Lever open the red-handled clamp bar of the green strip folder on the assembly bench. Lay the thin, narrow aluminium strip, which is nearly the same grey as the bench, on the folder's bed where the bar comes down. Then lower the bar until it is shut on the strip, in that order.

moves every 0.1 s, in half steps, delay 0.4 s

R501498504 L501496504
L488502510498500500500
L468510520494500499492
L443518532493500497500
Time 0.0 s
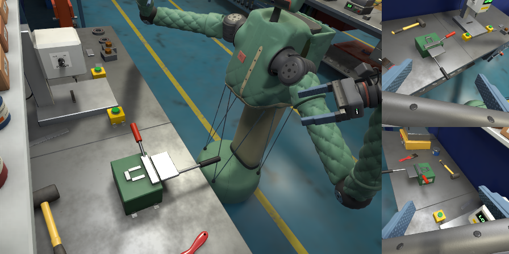C544 R452579510486547413411456490110e452643645 L582594374419554522525499597110e671680368

L425526543489502496500
L416532549487502495500
L411536551485500495490
L412538549485500493500
L414538549483502493500
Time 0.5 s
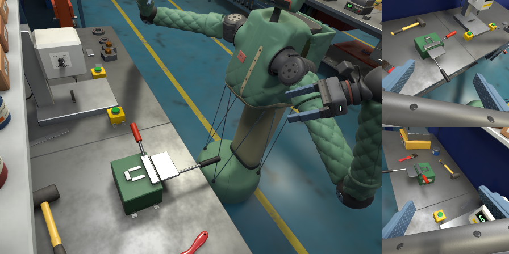C544 R452579510486548413411456490110e452643645 L573597379420556519525503597102e671679368

L425534543485502495500
L443526532489500496500
L454522526491500496500e502436488
L459522525488500498490e474468487
L454524526488502498500e432512483
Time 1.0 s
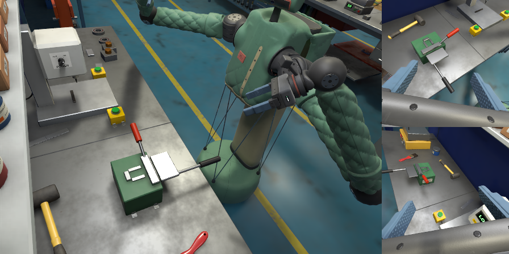C544 R452579510486548413411456490110e452643645 L547608392424564511527516595092e676661364

L450526527489502496500e395542483
L448528527489500494500e393542484
L441532532485500493500
L432538536481502492500
L423544541477502492490e388518491
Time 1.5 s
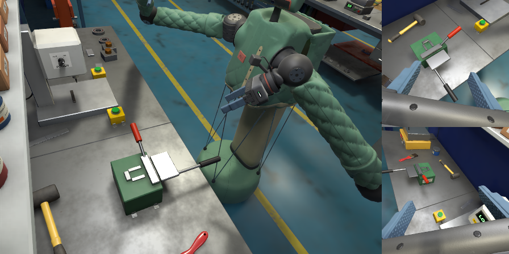C544 R452579510486548413411456490110e452643645 L534616398427568505529524593082e666656360

L419550540477502492500
L422552536475502491500
L420558536474502489500
L421558532474500489490
L423558528474500489500
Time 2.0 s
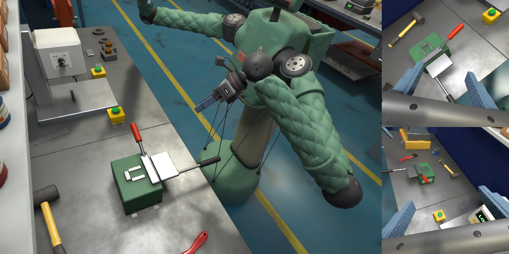C544 R451579510486548413411456490110e452643645 L517626406432573494532536588072e644661357

L424560526472502489500
L425562523470502488500
L423566518470502488500
L424568514470502488500e428488517
L428570505468502486500e439470509
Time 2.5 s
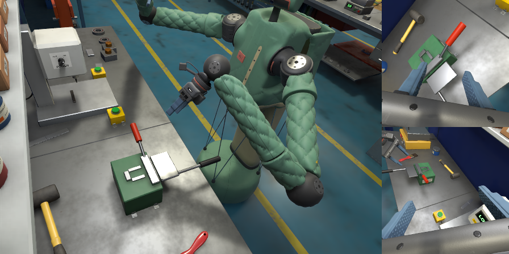C544 R451579511487547413411456490110e452643645 L493644414440576475538554575062e610667361

L432570493468502486500e446458506
L437570486470502488500e449476513
L445564478475502491500e461498515
L458556476485502493500e473512513
L470540474
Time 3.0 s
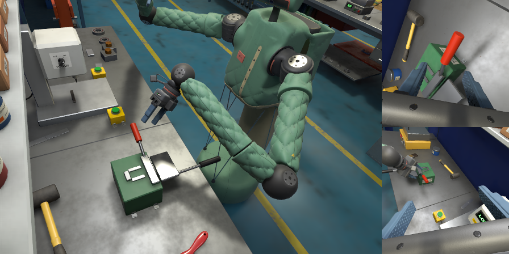C544 R451579511487547413411456490110e452643645 L474662417448574456547567558062e594664365

L484524479498500500500
L496508489
L502500498
hold
L502498500
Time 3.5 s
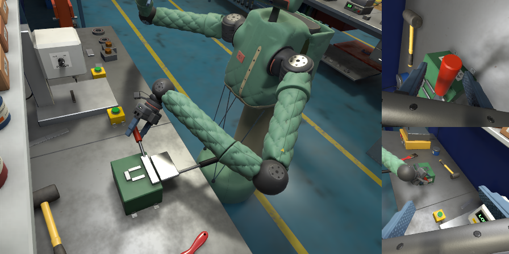C544 R451579511487547413411456490110e452643645 L461677411453569445552572546062e586662367

hold
hold
L504496499
hold
L504496499
L504496499
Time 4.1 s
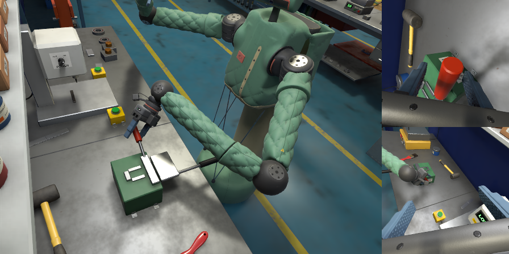C544 R451579511487547413410456490110e452643645 L460678411453569445552572546062e586663367

hold
L502496498500500500460
L502498498500500500460
L502498500500500500460
L504498501500500500460
L504496499500500500474
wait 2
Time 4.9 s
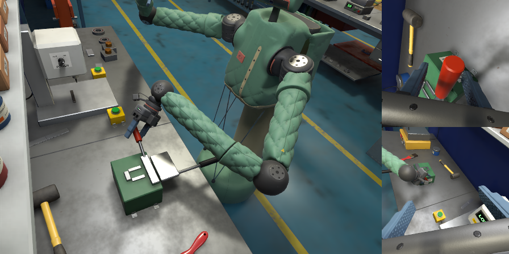C544 R451579511487547413411456490110e452643645 L461677411453569445552572546037e586663367

hold
L502496498
hold
L502494498502500500500
L505482497507500503500
L505466495515500509500
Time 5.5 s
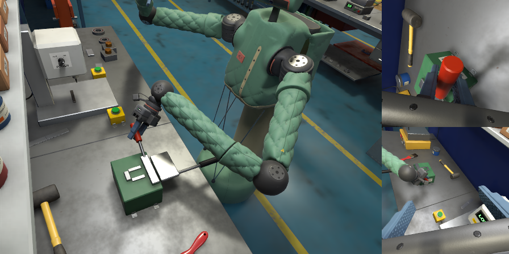C544 R451579511487547413411456490110e452643645 L461677411453569445552572546024e586663367

L508442489526500513500
L511424486534498516500
L512422480533498518500
L515422474533498518500
L518420469535498519500
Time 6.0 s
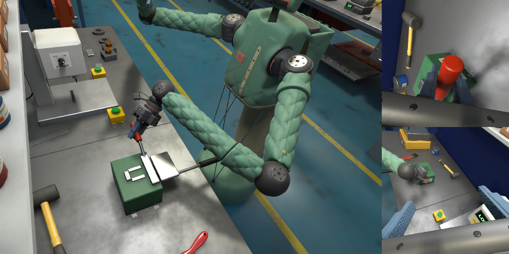C544 R451580511487547413410457490110e452643645 L461675411450571450550571550024e588663366

L519424465535498519500
L521428461535498519500
L522430457533496518500
L525434452534496516500
L528436448536498517500
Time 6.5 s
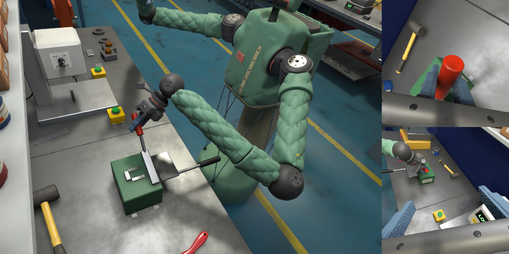C544 R451579511487547413411456490110e452643645 L463658406438574475540557572024e601662362

L529442444536498517500
L529444440535496519500
L532450437536496517500
L532456435536498517500
L535460433536498517500
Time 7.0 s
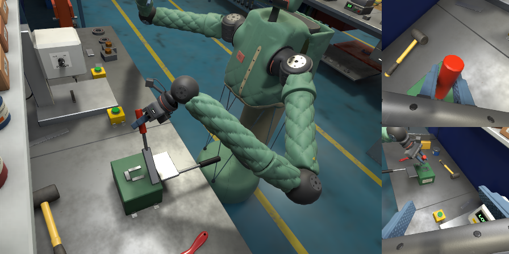C544 R451579511487547413411456490110e452643645 L468645397427569497533539586024e615663359

L535466431534496516500
L536472427536496517500
L536476425536498515500
L538482426536498515500
L536488425536498515500
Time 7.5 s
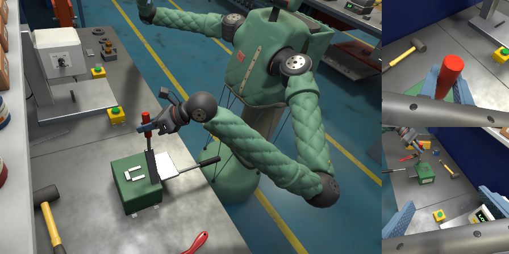C544 R451579511487547413411456490110e452643645 L475635384417554516528516595024e631665358

L536494425536498515500
L536500427534498514500
L536506429534498514500
L533510431534498514500
L529512442527498509500
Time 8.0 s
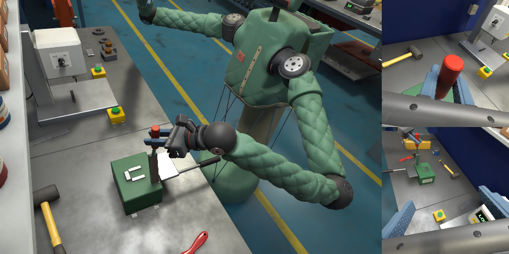C544 R451579511487547413411456490110e452643645 L482631369411533530528490595024e644670360

L523512455519498506500
L514510470512498502500
hold
L507506485
L507506485504500499500
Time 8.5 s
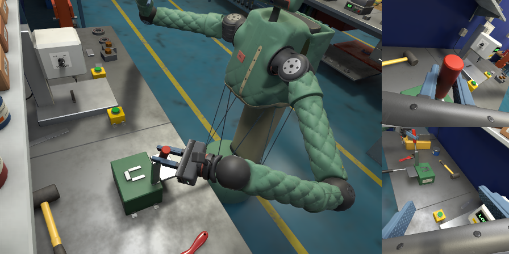C544 R451579511487547413411456490110e452643645 L489632357408515535530471591024e651678363

hold
L506506487
L503504493499500496500
L500502500495500495538
hold
hold
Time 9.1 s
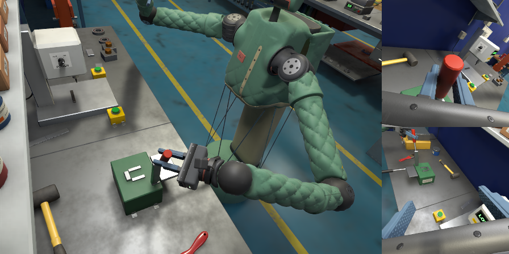C544 R451579511487547413411456490110e452643645 L489632356407514535530470591024e651679364

R503496505 L503494505500500498500
R504496509 L504490509
L518480499
L531470485
L513446482499494496500e483478491
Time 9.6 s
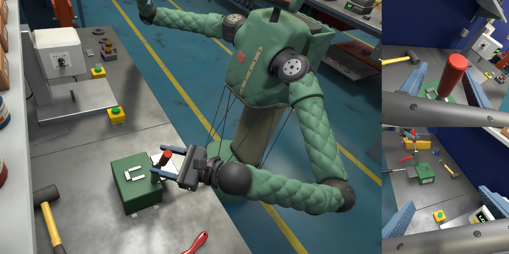C544 R451580509487548413411457490110e452643645 L489633355408517535529472591062e651677363

L482428488496488489500e446468484
L451428501495484485500
R497498506 L433436512495482483500
L423448522495482483500
L418456527495482483500
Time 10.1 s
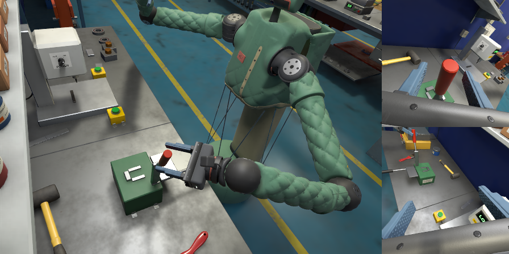C544 R452579510486547413411456490110e452643645 L491625353407519532526471592062e649671361

L408464534495482483500
L407476540495482485500
L408488544495482485500
R504498503 L410494548497482485500
L407500554497482485500
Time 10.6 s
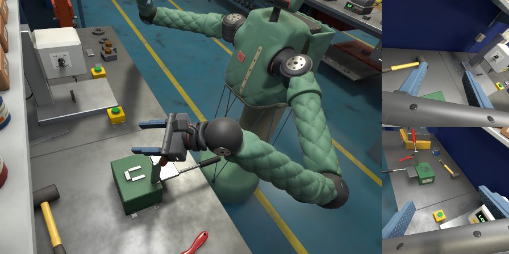C544 R451579510487548413411456490110e452643645 L471611356408535516506473596062e624659357

L409508554495484485500
L412516555495484485500
R502496502 L416522556497484485500
R504496503 L418528558496486487500
L422532557496486489500
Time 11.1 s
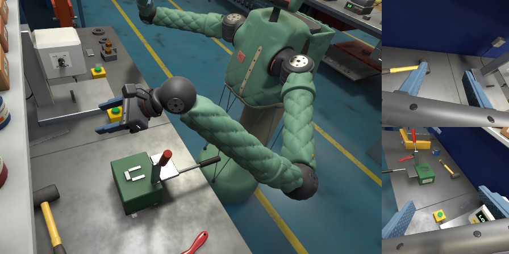C544 R452579510486548413411456490110e452643645 L446610368413549500487477596062e596652362

L424538559496486487500
L428540558496488487500
L431546556496488489500
L432550557498488491500
L434552559498488491500
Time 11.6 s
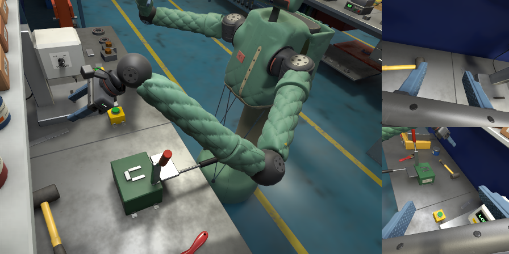C544 R451579511487547413411456490110e452643645 L423618382421559487472483594062e571648371

L438556558498490491500
L443558556498490491500
L445562557498490491500
L445562557498492491500
L447566555498492491500
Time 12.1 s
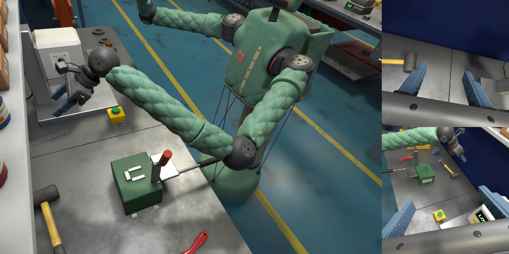C544 R451579511486547413411456490110e452643646 L405630397428566478461488591062e555648381

L449570556497492493500
L451572554499494494500
L453574554499494494500
L456574551499494496500
L458576549499494496500
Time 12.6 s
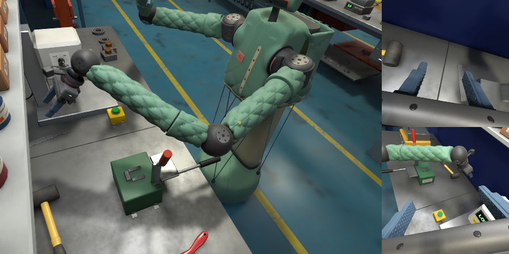C544 R451579511487547413411456490110e452643645 L387650414437572470452494588062e536651399

L461582548499494496500
L463584544498496498500
L469584537498496498500
L477572526e464514562
L485554514500498498500e474508550
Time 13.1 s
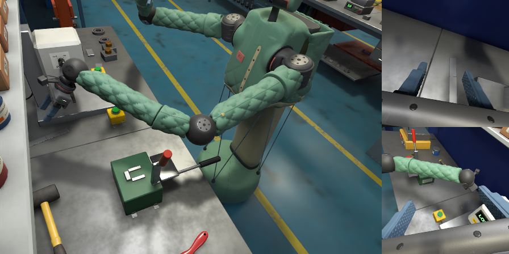C544 R451579511487547413411456490110e452642645 L374671428443575466447498585062e524656415

L495534503e481506537
L502514502500500500500e487506528
L504498499
hold
hold
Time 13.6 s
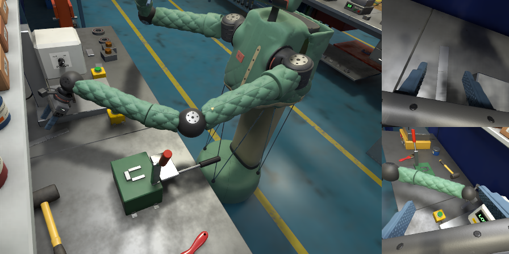C544 R451579511487547413410456490110e451642645 L366690435446576464444500583062e520660424

L502496500
L502500500
L498520498
L493544493
L491558492
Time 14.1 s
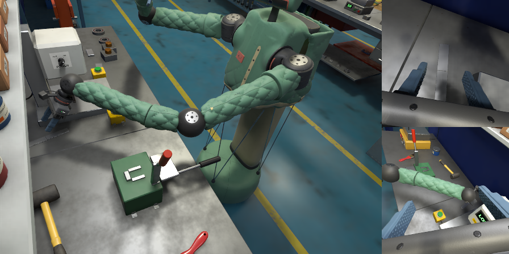C544 R451579511487547413411456490110e451643645 L366692435446576464444500583062e519660425

L495558495e484502534
L498546498e484496530
L501526496
L504512499
hold
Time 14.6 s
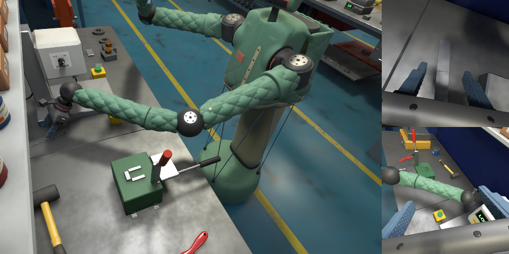C544 R451579511487547413410457490110e451642645 L364705434446576464444500583062e519663428

L504500499500500500460
L504500499500500500460
L504500499500500500460
hold
L503500496500500498460
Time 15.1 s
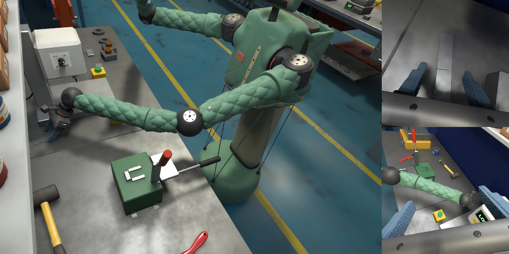C544 R451579511486547413411456490110e451642645 L363708434446576464444500583062e519663428

hold
hold
hold
L511474494
L523448488
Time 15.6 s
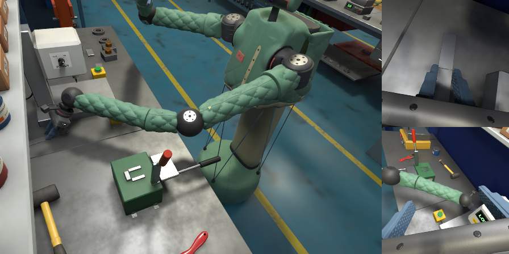C544 R451579511487547413411456490110e451642645 L363708434446576464444500583025e519663428

L545428478500502500500
L569430470500504500500
L585438459
L594450454500502500500
L598460453500504500500
L598466455
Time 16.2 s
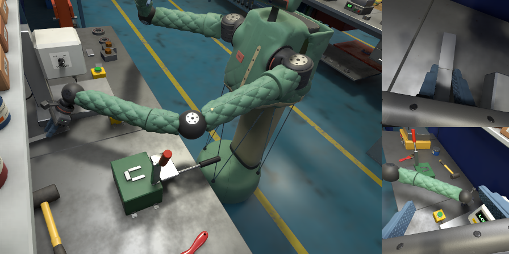C544 R451580511487547413410457490110e451642645 L370698430446576464445501584025e526660415

L600472456502502498500
L604474456502504498500
L606474457
L606476457500504500500
L603480458
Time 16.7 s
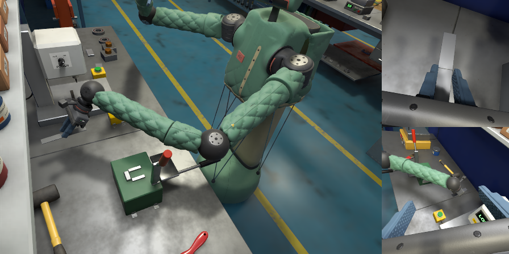C544 R451579511487547413411456490110e452643645 L395687419444575465447500585025e546661392

L606482457500502498500
L607482459500504498500
L607482461
L609484461500504500500
L609486463e597490459
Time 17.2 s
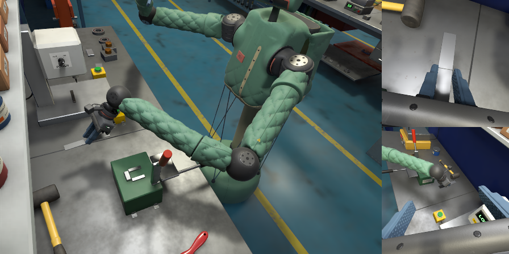C544 R452579511487547413411456490110e452643645 L423681407443575467450500587025e571661374

L609486463502504500500
L611484464
L610486466500504498500
L608490467500504498500
L607494469500504500500
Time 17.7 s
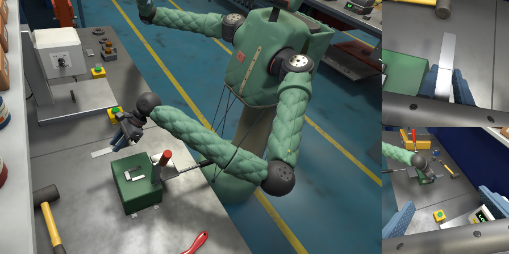C544 R452579511487547413411456490110e452643645 L451677397442575469453500588025e599658362

L601496472500504500500
L577504478e576484494
L550512485
L521508494500502500500
L506502499
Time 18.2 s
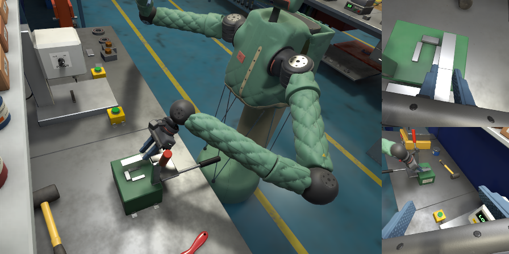C544 R452579511487547413411456490110e452643645 L480675388441576471456500590025e630654356

hold
hold
R503496505
L502496502
L501496504
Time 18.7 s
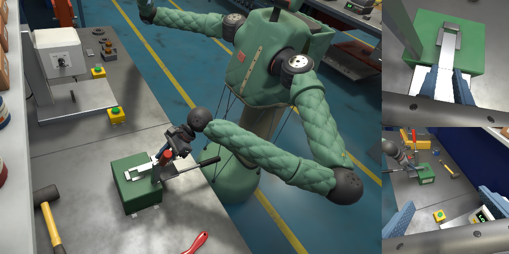C544 R451579510487547413411456490110e452643645 L489677385441576472457500590025e638652356

L501496504
hold
hold
L502496502
hold
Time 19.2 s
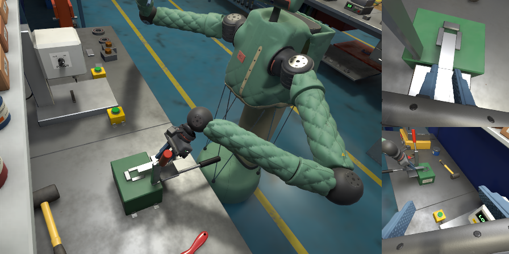C544 R452579511486547413411456490110e452643645 L489677386441576472457500590025e638652356

L496500499
L487512495
L481520492500502500500
L479522490
L483518491500502500500
L489512494
L494506499
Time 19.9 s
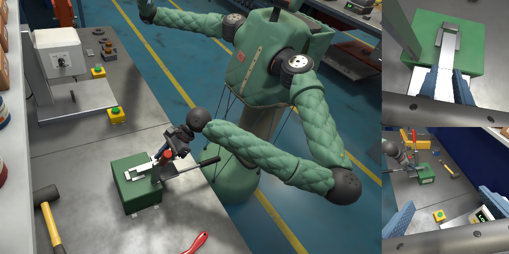C544 R452579511486547413411456490110e452643645 L487678385441576472457500590025e637653356

L498500502
hold
hold
L500498502500500500519
hold
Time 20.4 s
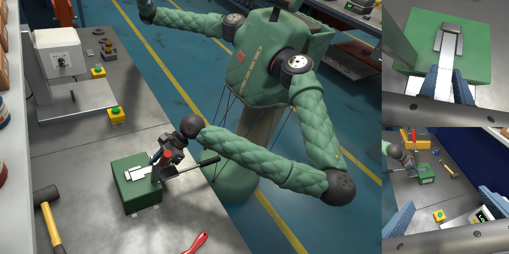C544 R452579510487547413411456490110e452643645 L483683383441576473459500591025e634655356

hold
hold
L504496503
L511480508500502502500
L522462512501502504500
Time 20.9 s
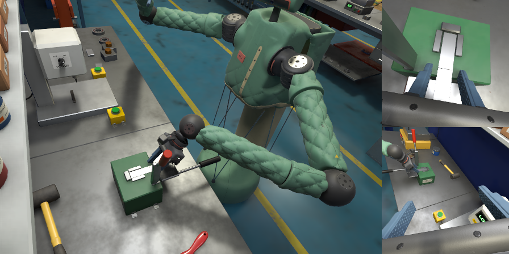C544 R452579510487547413411456490110e452643645 L483683383441576473459500591044e634655356

L547462509504506511500
L570470497505510517509
L570460474506514521500
R504496501 L554440453508516522500
L535426443510518524500
R498500502 L523418441509518526507
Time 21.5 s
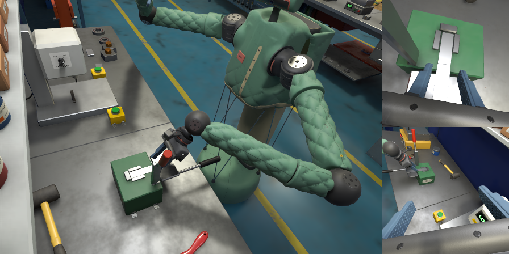C544 R451579510487547413410457490110e452643645 L490677384436573476462496592044e647652356

L515414444509518528500
L510412449509518530500
L503414454511518530500
L496416458511520530500e506490501
L485422463509520530500
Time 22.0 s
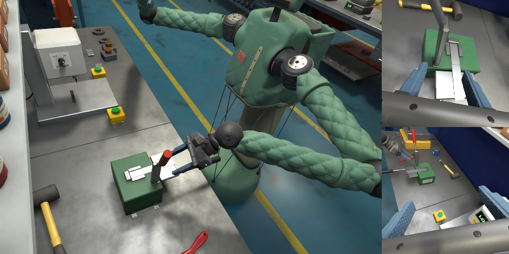C544 R452579510487547413411456490110e452643645 L501660371419558493479482596060e672641359

L474426465509518528500
L462442475508514522500
L456462488505508515500
L455478500502504509500
L462490505499502504500
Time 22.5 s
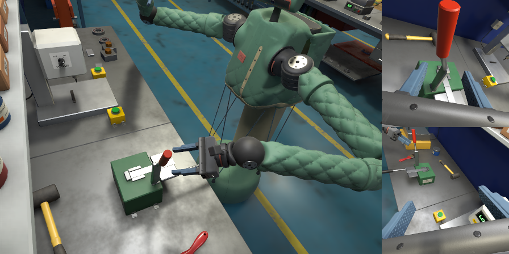C544 R452579510486547413411456490110e452643645 L499639359406533512502471596060e675638360

R503496505 L479496506
L493496505
hold
hold
hold
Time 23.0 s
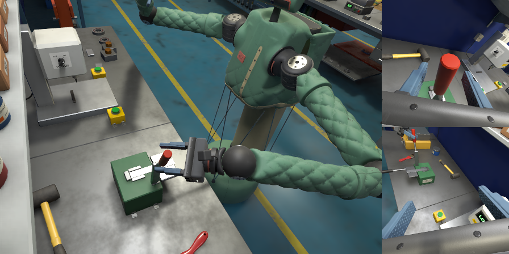C544 R451579510487548413411456490110e452643645 L489632355405524519511468594060e666643358

hold
L501498504500500500460
L501496504500500500460
L502496502500500500460
L502496502500500500460
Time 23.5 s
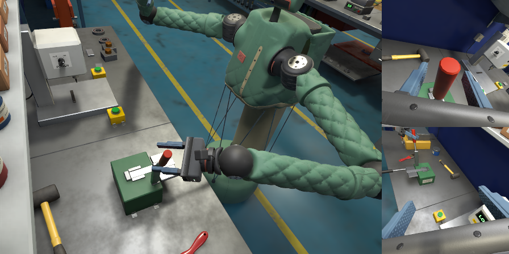C544 R452579510486547413411456490110e452643645 L488632355405524519511469594060e664643358

L502494509
hold
hold
hold
L499494514496500499500
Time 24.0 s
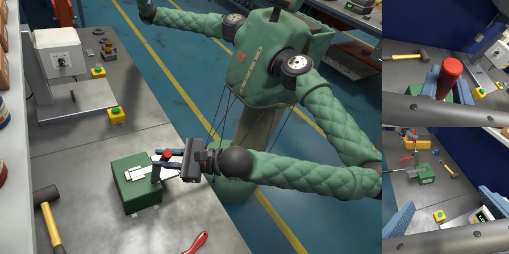C544 R452579510487548413411456490110e452643645 L488633355405524519511468594023e664643358

L493490527487500495500
L484488544478500490500
L474486564468502486500
R498498510 L468486575463502483500
L465492581463502483500e431494489
L465498579463502483500e433494490
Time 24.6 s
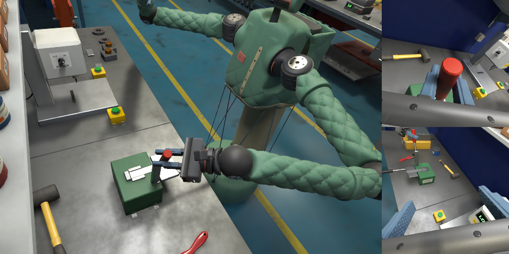C544 R452579510487548413411456490110e452643646 L488633355405525518510470595023e664643358

L468504575462502485500
L468510575463502483500
L466516575463502483500
R501498506 L468520573463502483500
L468526573463502483500
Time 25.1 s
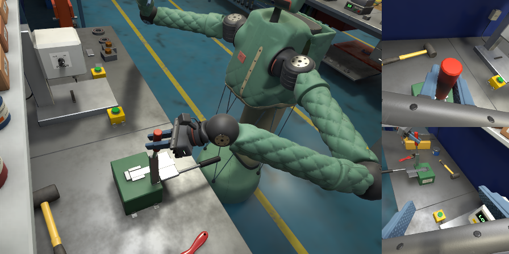C544 R452579510486547413411456490110e452644646 L480631371411545507507500600023e649640355

L468532571463502483500
L469536567463502483500
L471542566463504483500
L473546560463504483500e415500511
L475552558463502481500e417500511
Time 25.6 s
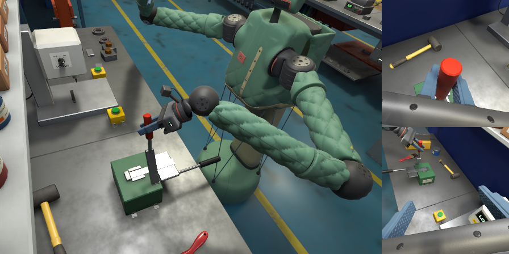C544 R452579510486548413411456490110e452643646 L472636386419558490509529595023e630639354

L478554553463502481500e416504515
L479560549463502481500e417510517
L479564545463502481500e421508518
L482566541463502481500
L485570536463504481500
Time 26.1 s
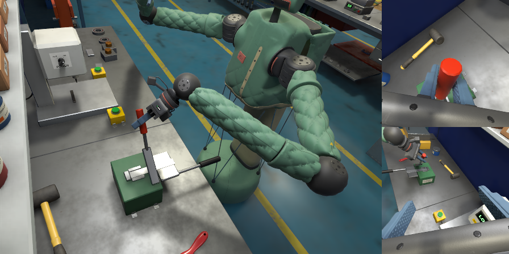C544 R452579510486547413411456490110e452643645 L466646398427563473515553583024e615638356

L486572532463504481500
L489572524465502481500
L492572521465502481500
L495566515469502482500
L498558510474502485500
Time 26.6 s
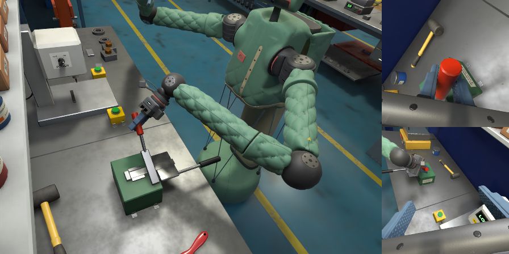C544 R452579511486547413411456490110e452643645 L462662407438562451527575560024e595640360

L499546506480502488500
L501534504485502491500
L502524502
hold
hold
